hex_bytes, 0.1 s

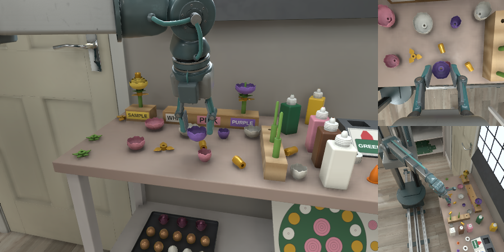R 14 193 473, 8 94 33, 97 0 -23, 43. Base. Camera 1077, -1 38 92, 100 1 0

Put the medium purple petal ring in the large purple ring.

8FB87F7D78107F87DBA85800800800
